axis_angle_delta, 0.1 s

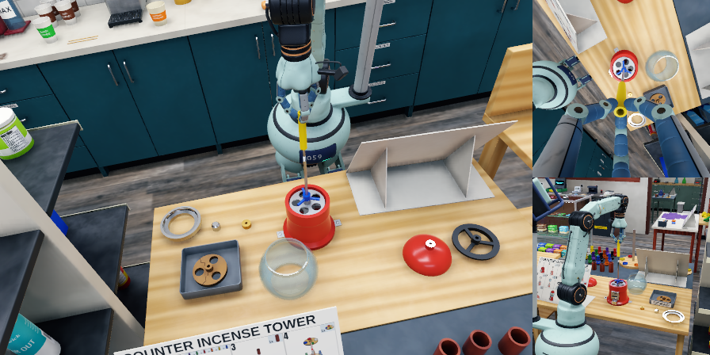R 395 -125 437, -4 2 -100, 50 -87 -4, 11, tips 0 -14 146, 12 6 146, -11 6 146. Base. Camera 1082 -255 939, -71 3 -70, 16 98 -12

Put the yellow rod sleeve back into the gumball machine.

position: 0.0 0.0 -2.8; gripper: 0.0; thumb: 0.0 1.9 -1.1; index: -1.9 -1.5 -1.3; middle: 1.9 -1.6 -1.4
base: 0.0 0.0 0.0
